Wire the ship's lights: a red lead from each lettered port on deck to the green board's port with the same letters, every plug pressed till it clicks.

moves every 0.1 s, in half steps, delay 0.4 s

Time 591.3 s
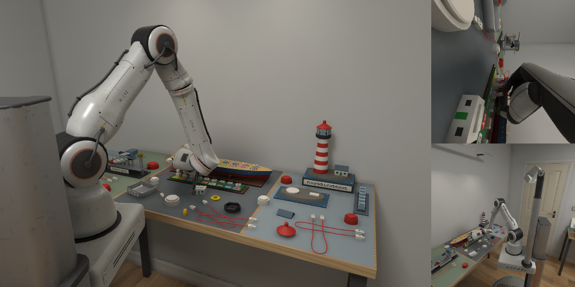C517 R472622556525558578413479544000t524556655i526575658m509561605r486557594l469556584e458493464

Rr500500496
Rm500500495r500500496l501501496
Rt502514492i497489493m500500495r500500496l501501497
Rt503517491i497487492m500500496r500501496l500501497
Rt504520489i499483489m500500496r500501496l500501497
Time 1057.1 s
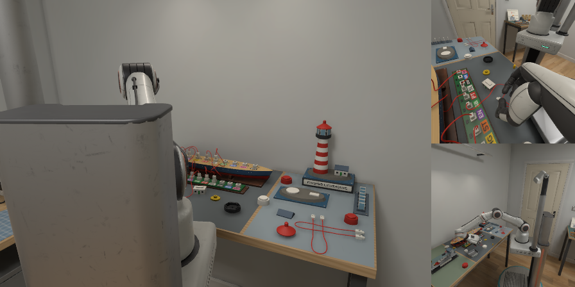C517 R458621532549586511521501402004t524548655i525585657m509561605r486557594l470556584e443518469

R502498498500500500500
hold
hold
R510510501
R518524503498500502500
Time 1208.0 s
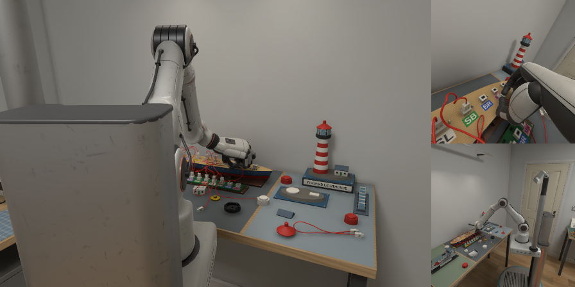C517 R525618550526591532597474497000t525552655i526579656m509563592r486560583l469558575e472494455

hold
R498500498t500503499i500497499
R494500498t500499500i499500500m500500501r501500500
R492498499i500501500
R490498499t500498500i500502500
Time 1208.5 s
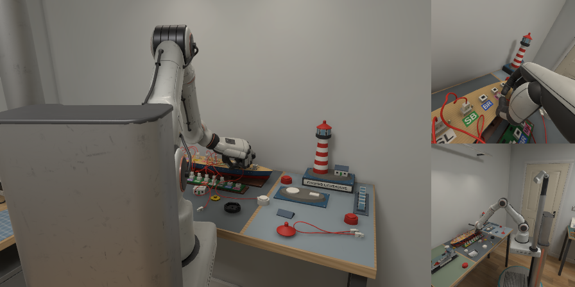C517 R525618550526591532597474497000t525552655i526579657m509564589r485561580l469559573e472494456

R492498499t500497500i500503500
R496498498t500496500i500505500m500499501r499500501l500500501
Rt500496500
Rt500496500
hold
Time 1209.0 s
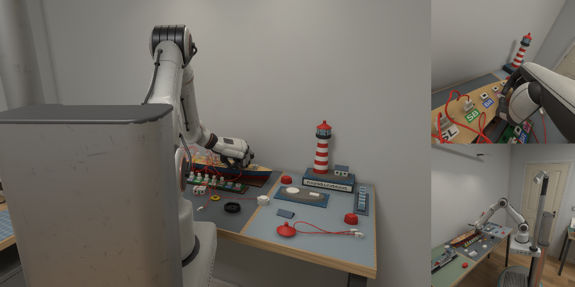C517 R523618550526591532597474497000t525551655i526581657m509564590r486561580l469559573e471494455

Rt500497501
hold
hold
hold
hold
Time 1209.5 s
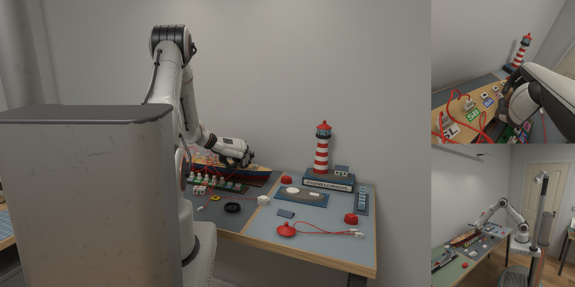C517 R523618550526591532597474497007t525547654i526585657m509563591r486561581l468559573e471494455

hold
R498500498506512504500
R498500500511526509500
R498500500513530511500
R500500500513530511500
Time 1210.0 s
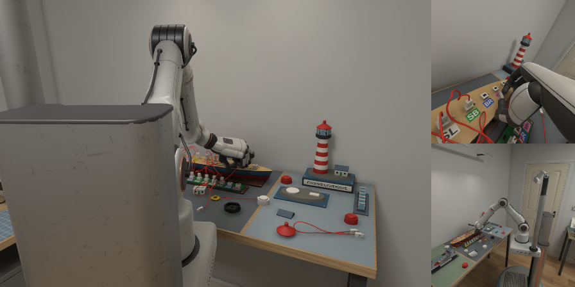C517 R523618550525591532597474497007t525546654i526585657m509563591r486561581l468559573e471493455

R500500500511530511500t500500501
R500500502511530511500t500501500m500500502r500499502l501499501
R500502502511530509500t500503500i499501500m500499507r500498506l501497504
R500502500511530509500t500502499m500499508r500498506l501499503
R500502500513530511500m500500508r500501505l501497505
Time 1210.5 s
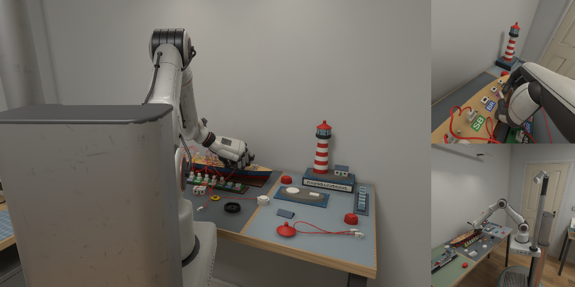C517 R522618551526590535594484471008t525545655i526585657m509563591r486561581l468559573e470496458

R502502500511528511500m500500503r500500503l502497504
R502502500507518508500m500500503r500500503l501498504
Rm500500503r500500503
Rr500499502l500500502
Rm499500503r500499502l500500502
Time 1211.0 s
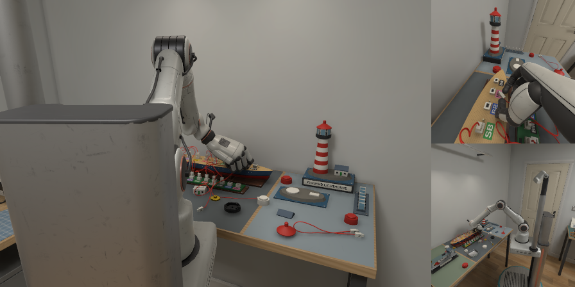C517 R522619552528588538583498444006t525547654i525586657m509562600r486560588l469556579e470500461

R500500498502498498500l500501502
R500500498509500491500m500500501r500499501
R500500498519502486500r500499501
R500502498523502482500i500499500
R500502496525502482500l501500500
R498502496525502482500
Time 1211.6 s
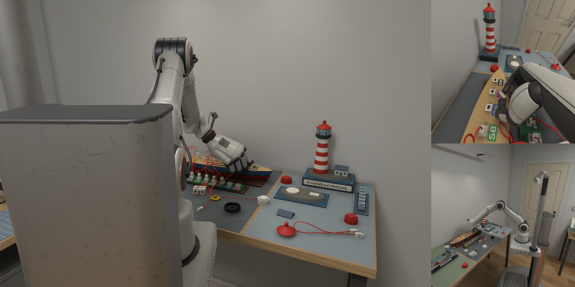C517 R522619552529588538580500440006t525547654i525586656m509562605r486558592l469555583e471501462

R498502498525504482500
R500502498523504482500
R500502498521502484500
R500502498513500491500
hold
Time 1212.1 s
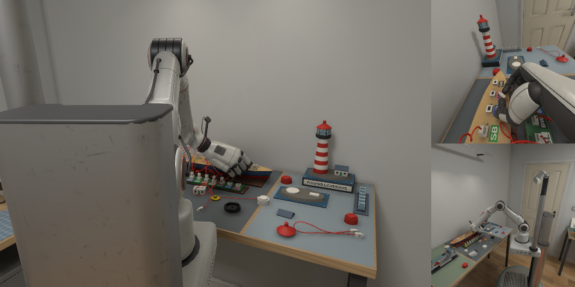C517 R523619552542573554579500439005t525547654i525586657m509562605r486557593l470555584e467501463

hold
Ri499500500
hold
Rt499503500i500496500m500500501l500500501
Rt499505500
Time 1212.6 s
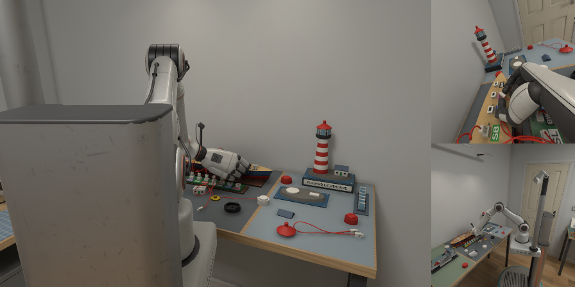C517 R523619553550559563578500438005t525547654i525585656m509562605r486557593l470555584e465505465

Ri501495500
Rt500503500i501495500
Rt500503500i501495500
Rt499500500i500499499
Rt500503499i501496498m500500497r500500498l501500498
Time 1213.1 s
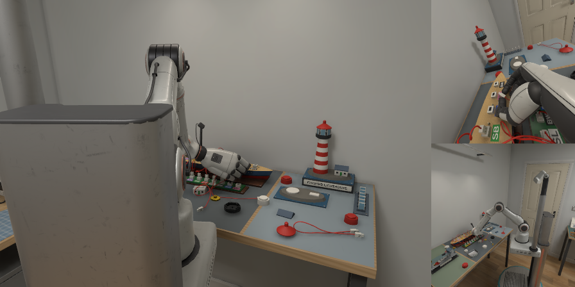C517 R523619553550559563578500438000t525551654i526583657m509562605r486557593l470555585e465505465

Rt500506498i501494497m500499495r500500496l501501496
Rt500506498r500500496
Rm500500495r500500496l501501496
Ri501494497m500500495r500500496l501501496
Rm500500496r500501496
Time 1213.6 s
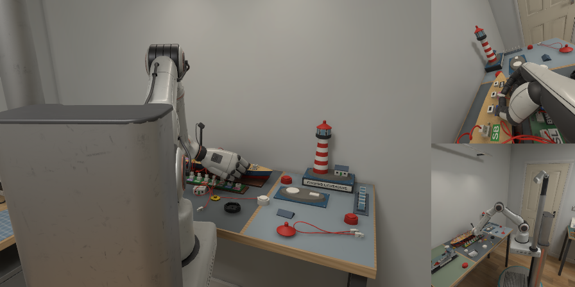C517 R523619553550559563578500438000t525552654i527579657m509562604r486557592l470555584e465505465

Rm500500496r500501496l500501497
Rt500509496i501491495m500500496r500501496l500501497
Rt502517491i503483490m500501497r499501497
Rt503525486i505476484m500502498r499502498l500501498
Rm500502498r499502498l500501498
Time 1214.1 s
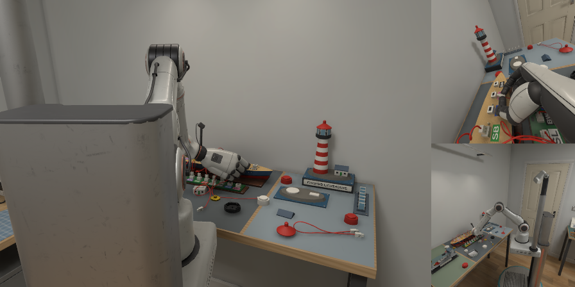C517 R523619553550559563578500437000t525553654i527578657m509561596r486558586l470557577e465505465

R500496498m500501497r500502498
R500490498m500501498r500502498
R502480498t504522488i505478486m500501498r500501498l500500499
R502468498t504518492i504481489m500501497r499501497l500501498
R502466498t503514494i503485492m500501497l500501497
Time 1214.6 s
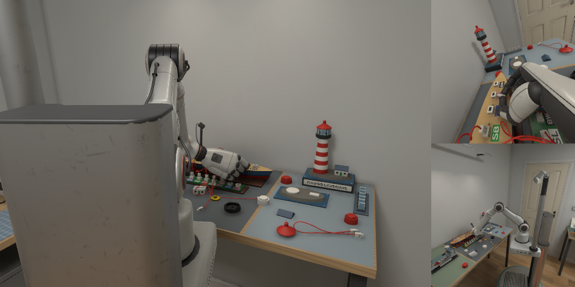C517 R523619553550559563578500437000t525554653i526578656m509563591r486560581l469559574e465505465

R500480498t502511495i502488493r500501498l500501499
Rm500500501r500501500
Rl501499501
R502498498502500498500
hold
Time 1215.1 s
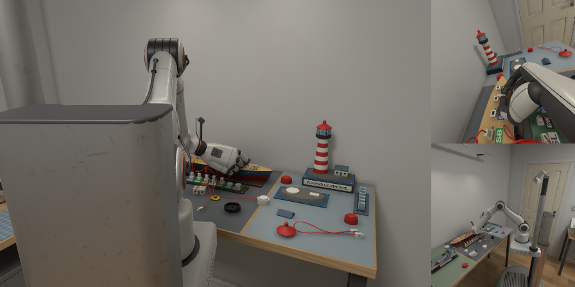C517 R523613553550559563578500438000t523554654i526578657m509565587r485561578l468560571e465501462

R500498498
R504500504496490502500
R516506521483460507500
R527512532473434510500t503514494i503485492m500499501r500499501l501500501
R529514536469422510500t503517492i503483490
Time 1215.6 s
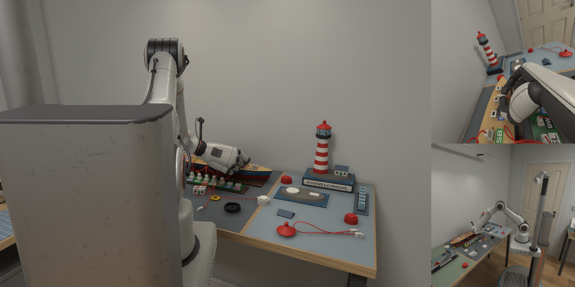C517 R523613553551558563578500438000t523554654i526578657m509565588r486562578l468560571e465501462

R527514534469424510500t504520490i505479487
R516506519479450508500t504522488i502477485
Rt505525486i499476483
hold
hold
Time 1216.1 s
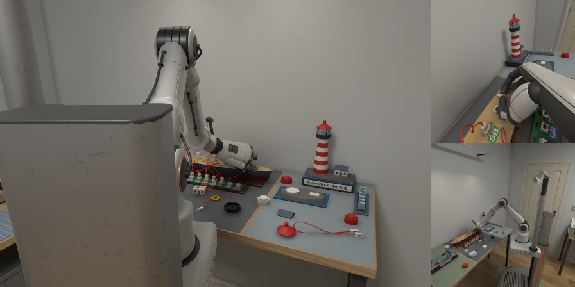C517 R527617561514574566598498482000t524555654i533578657m509564589r486561579l469559572e474494456

R500502498
R500498498
R500488498
R500476498t506523487i505476484r500501499
R500462496502500500500t506519490i504480487m500501499r500501498l500501499
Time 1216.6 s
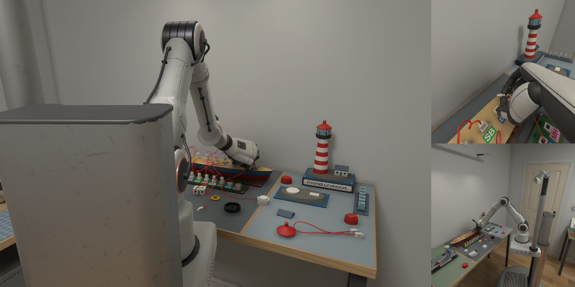C517 R527617562502579562600500497000t523555653i527578657m509564589r486561580l469560572e479492453

R500452496506500500500t505515493i503484491m500501497r499501497l500501498
R497438492510498503500t505511495i503488493m500501498
R495422486515498511500i502488493r500501500l501500500
R494414478522498530500t504512494i501486492m500499502r500500501l501499501
R494418474528496546500t504515493i502484491
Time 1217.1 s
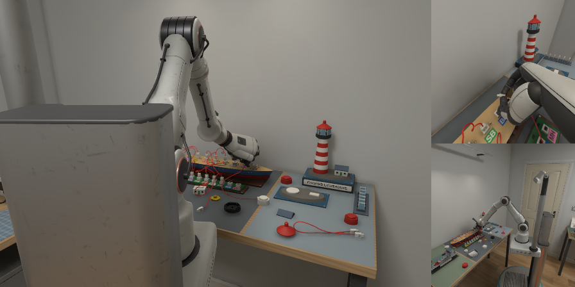C517 R527611562502578563600500497000t522555654i526578657m509564588r486562578l468560571e478489450

R496436474522494550500t505518491i503482489l501499501
R494458476514494549500t505520490i502480487r500500501
R494468480512496549500t505524487i501477484
R492472479508496554500t506525486i504476483
R492478477502494558500
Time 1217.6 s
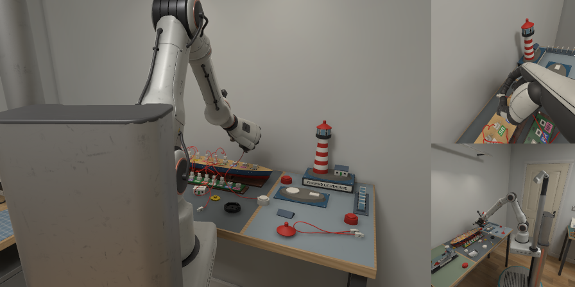C517 R524589559484562577597525500000t524554654i531578657m509564588r486562578l468560571e479478433

R492484473493496563500
R492486475485496565500t507525486
R492494477479496562500
R492498477473496560500
R490504477466498557500
